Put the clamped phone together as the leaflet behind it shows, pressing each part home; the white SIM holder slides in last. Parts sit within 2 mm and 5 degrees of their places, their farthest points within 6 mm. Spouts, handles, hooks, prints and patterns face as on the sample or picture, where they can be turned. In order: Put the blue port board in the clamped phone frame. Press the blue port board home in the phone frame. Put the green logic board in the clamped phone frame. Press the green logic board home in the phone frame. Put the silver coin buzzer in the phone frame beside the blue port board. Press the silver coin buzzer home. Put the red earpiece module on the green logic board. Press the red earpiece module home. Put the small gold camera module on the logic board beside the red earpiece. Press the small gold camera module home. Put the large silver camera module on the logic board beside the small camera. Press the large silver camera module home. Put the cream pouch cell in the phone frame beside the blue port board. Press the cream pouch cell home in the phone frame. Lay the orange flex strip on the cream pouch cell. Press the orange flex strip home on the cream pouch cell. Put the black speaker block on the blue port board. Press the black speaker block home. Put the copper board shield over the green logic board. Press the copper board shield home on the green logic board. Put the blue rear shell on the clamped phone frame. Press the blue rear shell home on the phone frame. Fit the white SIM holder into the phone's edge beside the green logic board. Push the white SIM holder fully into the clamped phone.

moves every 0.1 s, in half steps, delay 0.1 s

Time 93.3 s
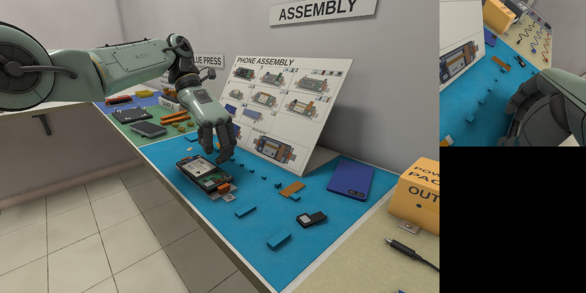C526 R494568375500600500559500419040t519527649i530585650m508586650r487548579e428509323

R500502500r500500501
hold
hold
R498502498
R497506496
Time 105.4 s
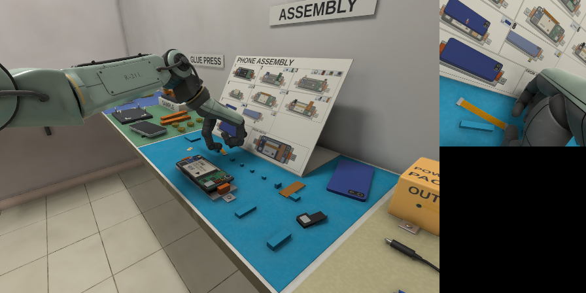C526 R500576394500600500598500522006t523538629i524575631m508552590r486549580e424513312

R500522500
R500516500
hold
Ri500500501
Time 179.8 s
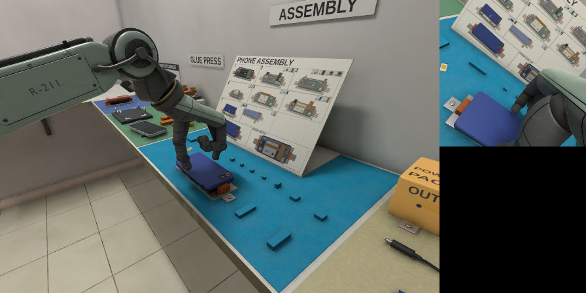C526 R486565365500600500581500558035t520518649i519593650m508553589r487549580e403518283

Ri500495500
R502504502t500504500i500495500
R502510500t500500499i500498500
R500516500t500505499i500494499m500500499r500500499
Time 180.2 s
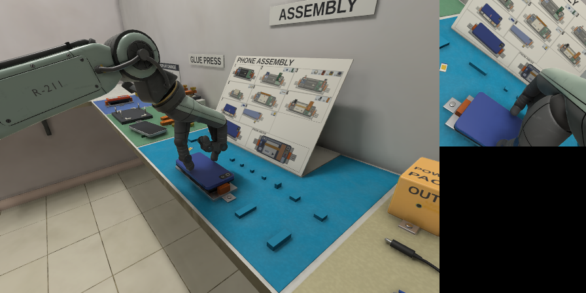C526 R486567365500600500581500558028t520523649i520588650m508553589r487549580e404518283

R498520500t500501500i500499500m500500501r500499500
R498528498i500499500
R498536498t501505500i501495500m500500499r500500499
R498540498t501509499i501491499m500499496r500500496
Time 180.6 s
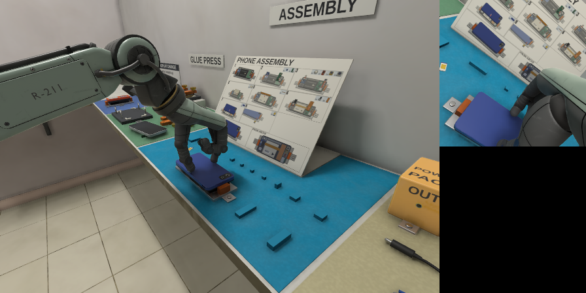C526 R486567365500600501581499558028t519523648i519586650m508552589r487548579e404518284

R498542498t501511499i502490499
R495540497m500500496r500500496
R495530497i501491498m500500496r500500497
R495518497i501492499m500500496r500500497
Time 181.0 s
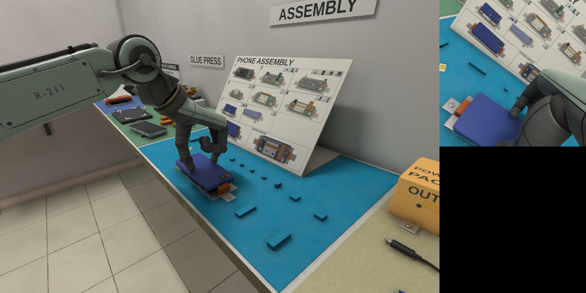C526 R487567366500600501581499558026t519523648i520584650m508552584r487548574e404518284

R495506497t501510499i501494499m500500496r500501497
R498496498t501507499i500501500m500500496r500501497
R498494498t500501500i500502500m500501497
Rt499494501i499508501m499500509r500499507
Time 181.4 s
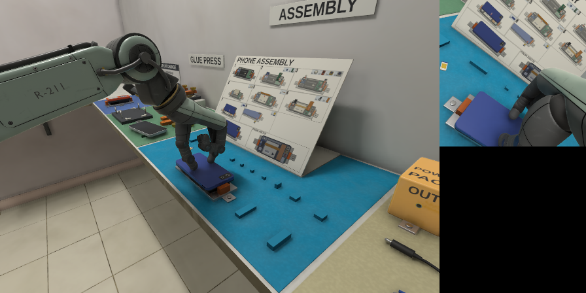C526 R486567365500600500581500558015t520532647i520580649m508552579r487549571e404518283

Rm499500511r500500508
Rm500500507r500500507
Rm500501502
R500496500m500501501
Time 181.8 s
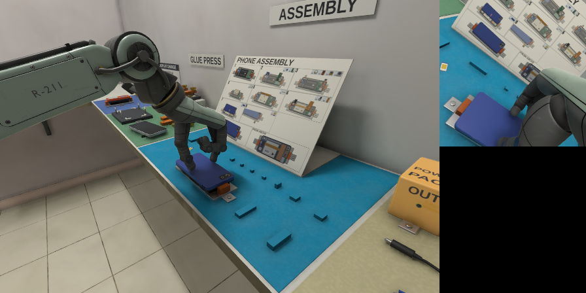C526 R486567365500600500581500558024t519526649i520587650m508552588r487548579e403518283

R500492500r500500501
R500494500
hold
hold
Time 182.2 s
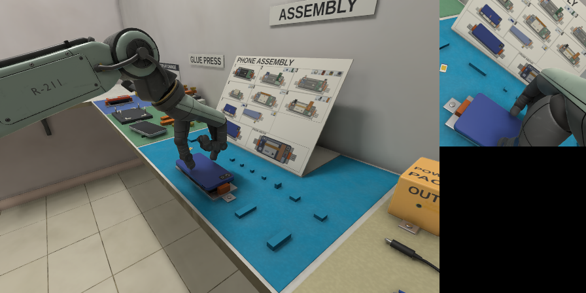C526 R486565365500600500581500558025t519526649i520587650m508552589r487548580e404518283

hold
Rt500496501i499505501
Rt500484502i499513502
Rt500476502i499528501
Rt501469498i500528498
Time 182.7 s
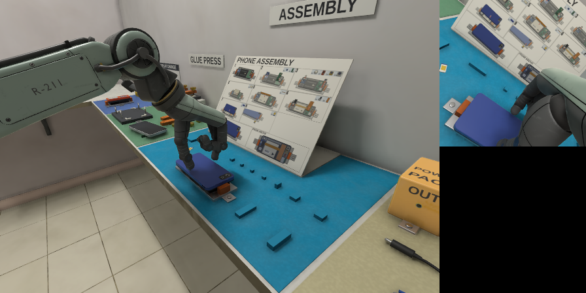C526 R486565365500600500581500558040t519516650i519597652m508553589r487548580e404518283

Rt500477497i501518497
Rt500486497i501510497
hold
hold
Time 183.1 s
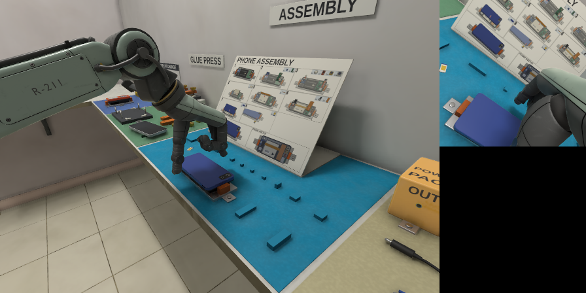C526 R486565365500600500581500558079t519488648i520620650m508553589r487548580e404518283

hold
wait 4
R500494500500498500500t500507501i500497500
R498488502500492500500t500511501i500493500
R498486509500480500500t500513501i500492500
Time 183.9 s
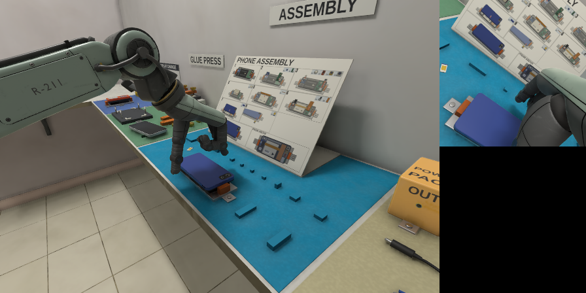C526 R486565365500600500580500559075t519491648i520618651m508553589r487548580e404518284

R497490513500468500500t500511500i500493499
R497494515500462500500t500511500i500492500
R495498515500460500500t500509499i500491500
R497500515500458500500t500510494i500490495
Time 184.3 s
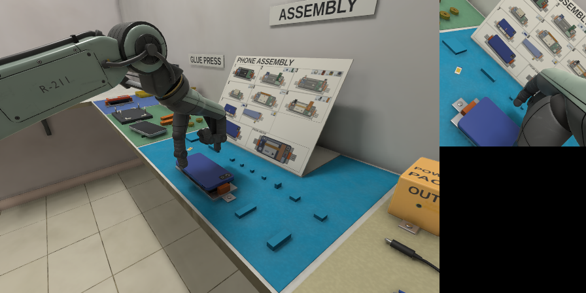C526 R485563368500600500563500577054t519507649i520607650m508553589r487548580e406518286

R497502515500458502500t501511486i500490489
R495502513500460502500t502510484i502490485
R495502515500460500500t501506488i502491486
R495504515500458500500t501506493i502491491
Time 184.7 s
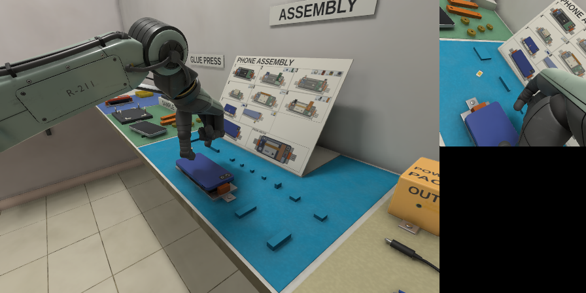C526 R484563372500600500536500593033t521521634i521592636m508553589r487548580e411518290

R495502517500458502500t501507496i501491496
R495502517500460502500t501509498i501491499
R496504519500460500500t500508499i501490500
R493504524500460500500i501495500
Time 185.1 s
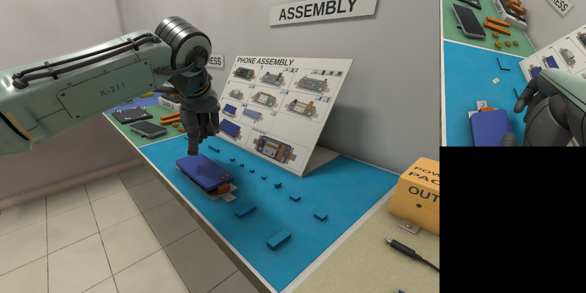C526 R483564375500600500504500600018t522529629i523581630m508553589r487548580e419517295

R491504526500460500500t500506500i501495500
R492504528500460502500t500507500i500496500
R491506533500458502500t500497499i500497499r500500499
R489506537500458500500t500497500i500499500r500500499
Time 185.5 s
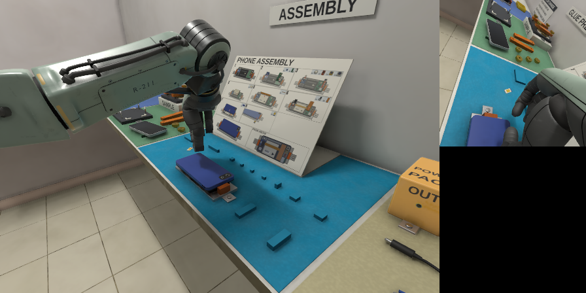C526 R481565382500600500473500596007t522537629i524574631m508553589r487548580e428515303

R488506541500460500500t500499500i500499500r499500500
R487506546500460500500t500503501r500500501
R484508550500460500500t500504500
R484510552500460502500t501500500
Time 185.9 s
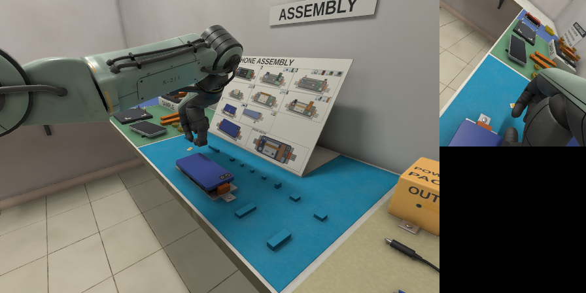C526 R478567391501600500444500583008t522536629i524573630m508553589r486548580e436510313

R484510552500460502500t500502499i500497499m500500499r500500499
R486510548500464500500t500501500i500499500m500500501r500500499
R487510544500468500500t500499500m500500501
R489512537500472500500t500502499i500499499m500500499
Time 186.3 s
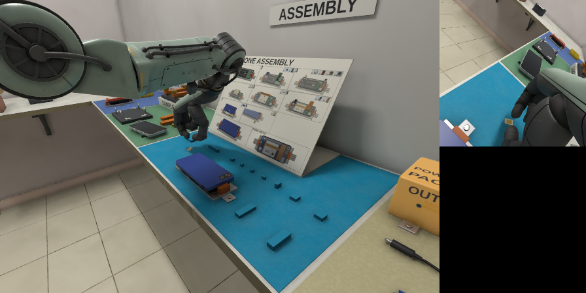C526 R475569402500600499422500563006t522537628i524572630m508552589r487549579e444502327

R490512531502476500500t500501500i500501500m500500501r500500501
R494516522502484500500t500501500i500500499m500500501
R497516515500490500500t500502499i500498499m500500499r500500499
R497512507500494500500t500501501i500501501m500500499r500500499
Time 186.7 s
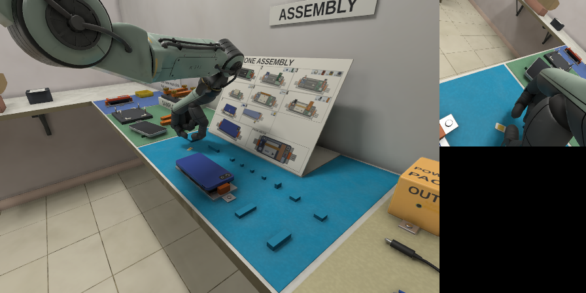C526 R473573408500600500413500549005t522538628i524572630m508552590r487548580e448496335

R498508502t500501501r500499500
R500504500m500500501r500500501
hold
hold
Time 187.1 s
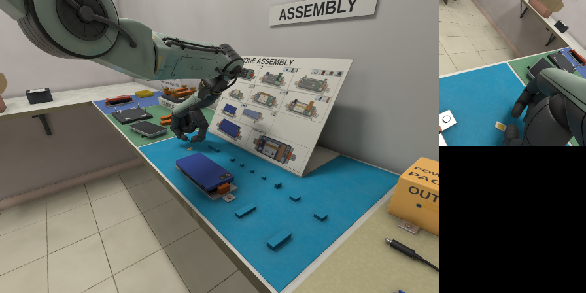C526 R473574409500600500412500548004t522539629i524573631m508552589r487548580e449495336

R500506500
R500514500500502500500
R502522500
R502526500
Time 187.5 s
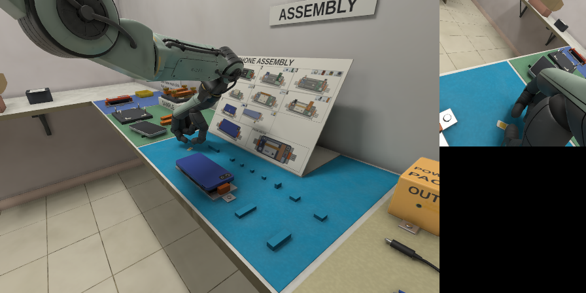C526 R473577409500600500413500549004t522539629i524573631m508552589r487548580e449495336

R500522500
R500514500
R500506500
R500504500
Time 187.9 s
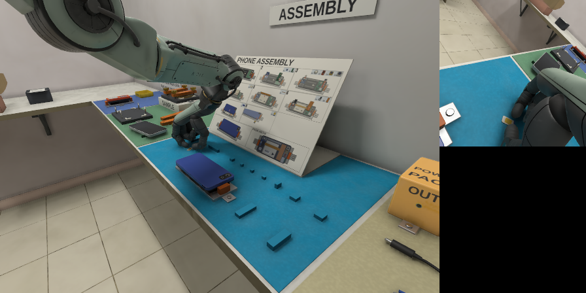C526 R473580409500600500413500549004t522539629i524573630m508552589r487548580e450493338

hold
hold
Rt500502500i500499501
Rt500505500i500496501
hold
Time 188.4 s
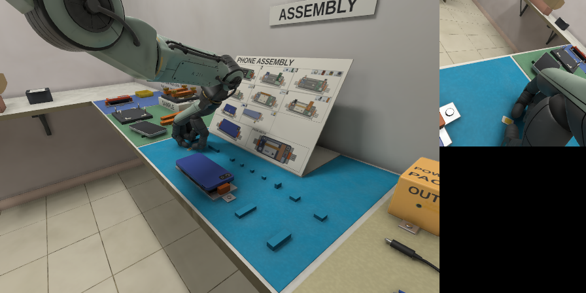C526 R473580409500600500413500549001t522541629i524572630m508552589r487548580e450493338

Rt500504500i500495501
Rt500503500i501495500
Rt500499500i500500501
Rt500501498i500499499m500500499r500500499
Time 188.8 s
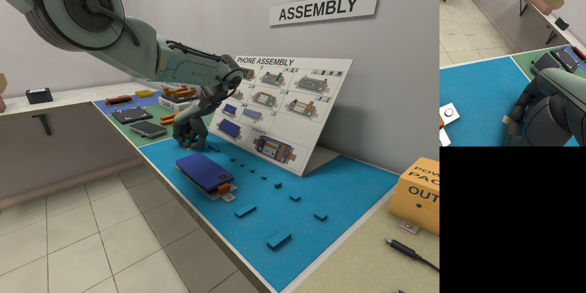C526 R473580410500600500413500549000t523544629i525568631m508552589r487548580e450493338

Rt500503497i500498498m500500496r500500497
R500502498t500503498r500500496
R500498498i500497499m500500496
R500492498m500500496r500500497
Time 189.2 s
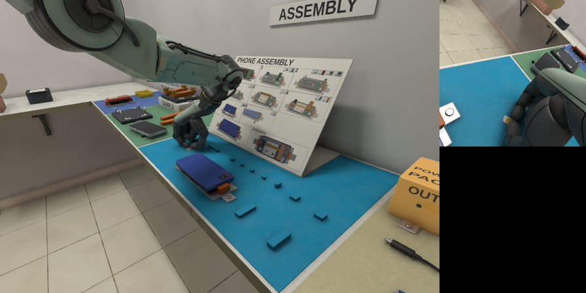C526 R473580409500600500413500549000t522544628i525568630m508552585r487548576e450493338

R500480500t501503499m500500496r500500497
R502468500500504500500t501504498i501496499m500500496r500500497
R501460494500512500500t501505498m500500496r500501497
R501456485500520500500m500500496r500501497
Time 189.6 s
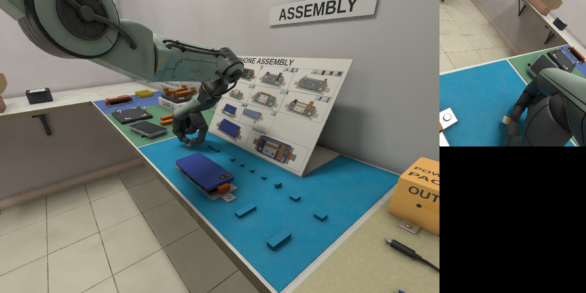C526 R473574409500600500415500552000t522544629i525567630m508553580r487549573e447497334

R502454481500524500500
R501462473500534500500t501506497i501495498m500501498r500501497
R501476467500546500500
R502488463500552502500
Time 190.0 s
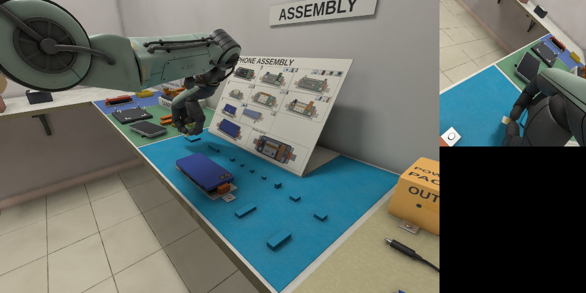C526 R474566403501600500431500573000t523544629i525567631m508553577r487550569e440506322

R504494460500556502500m500501499r500502498
R503498458500558500500
R503500458500560500500
R503502458500560500500
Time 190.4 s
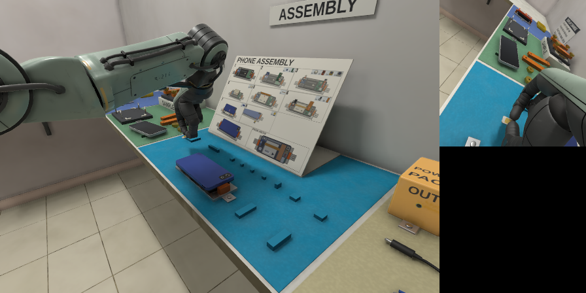C526 R474565394500600500469500595000t523544629i525567631m508554576r487552567e428514307

R503502458500558500500
R503502458500558498500
R503500458500558498500
R503500458500558500500
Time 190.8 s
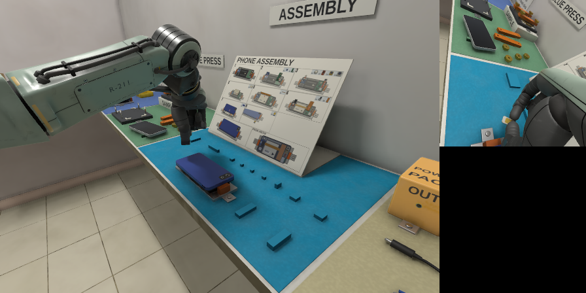C526 R475565385500600500514500599000t523544629i525567631m508554576r487552567e415517295

R504502460500558500500
R504502460498558498500
R504500460498558498500
R503500458500558500500
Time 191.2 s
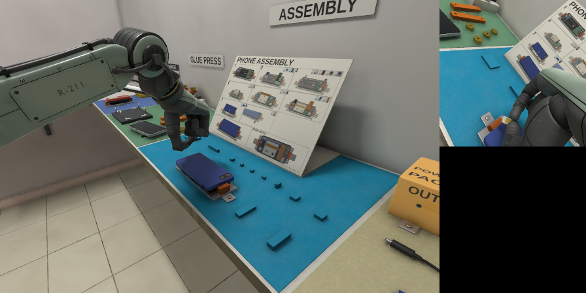C526 R476565376500600500556500583000t523544629i525567631m508554576r487552567e406518285

R502502459500558500500
R502502461498558498500
R504502460498558498500
R504502460498558500500
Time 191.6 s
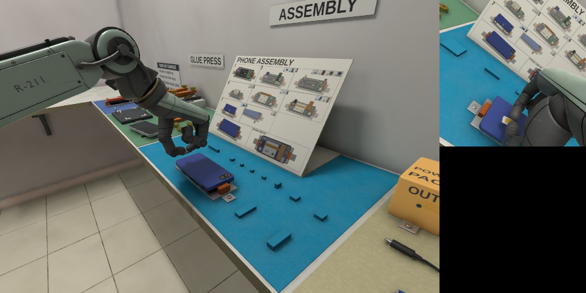C526 R477565367500600501586500550000t523544629i525567631m508554576r487552567e401518279

R504502460498558500500
R504502460498558500500
R503502458498558500500
R503502458498560500500
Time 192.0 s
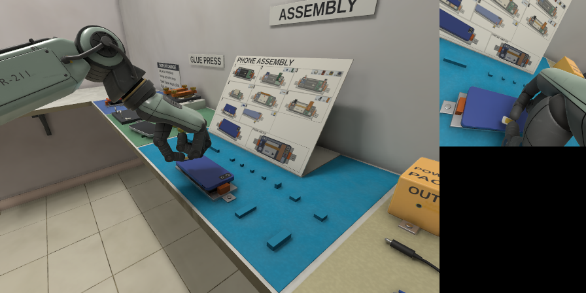C526 R478565358500600501600500508000t523544629i525567631m508554576r487552567e402518278

R504502460498560500500
R502502461496558501500
R504502460496558503500
R504504462498558502500
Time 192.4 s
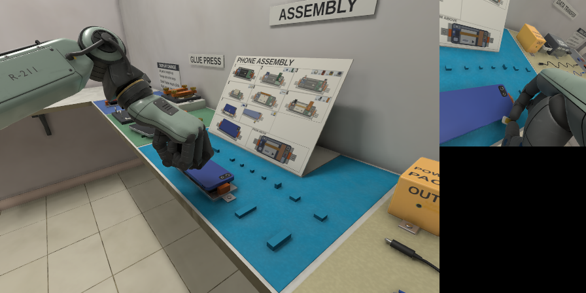C526 R479565348500600501593500463000t523544629i525567631m508554576r487552567e404518282

R503508465498558500500
R504516472496560501500
R506524478496558503500
R508530490498550502500
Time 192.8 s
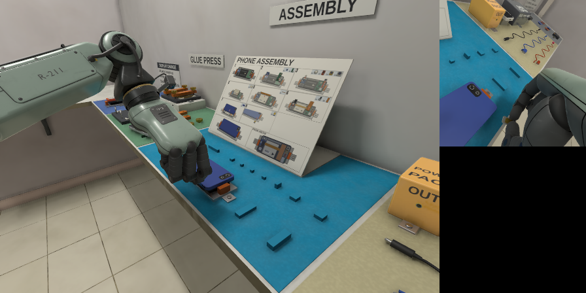C526 R480568342501600500568500426000t523544629i525567631m508554576r487552567e409518289

R509532502498542502500
R509526506498528502500
R510514508500514500500
R505506505500506500500t502506498i500495497
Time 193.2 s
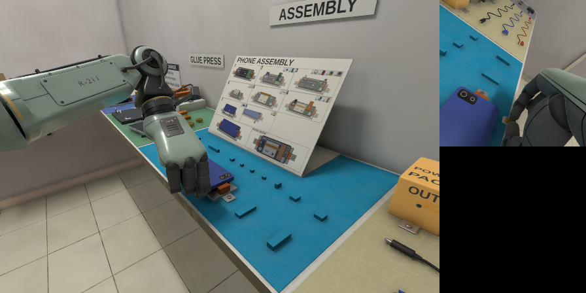C526 R482574343501600500549500413000t523544629i525567631m508554576r487552567e414517296

R502502502
hold
hold
R502500502507502505500
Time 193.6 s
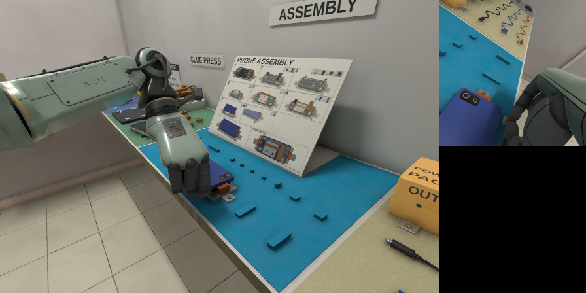C526 R482574343500600500549500413000t523544630i525567630m508554576r487552567e414517297

R502500502512504508500
R504500501509502504500
R504500501502500502500
hold
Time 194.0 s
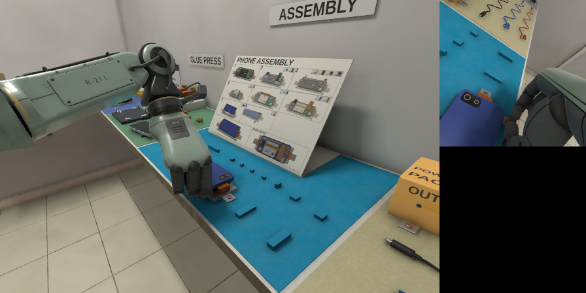C526 R483574343497600506547507412000t523544630i525567630m508554576r487552567e415517297

R503500504
R503500504
R505500503
hold
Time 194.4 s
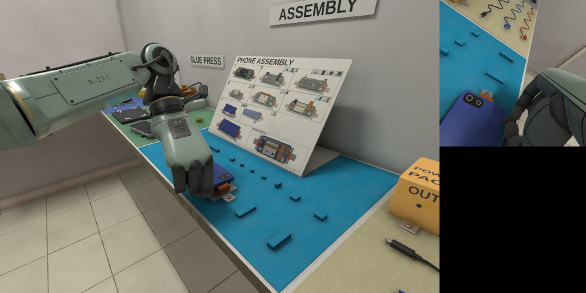C526 R483574344497600506547506412000t523544630i525567630m508554576r487552567e415517297

hold
R500500500
R498500498
R495498497
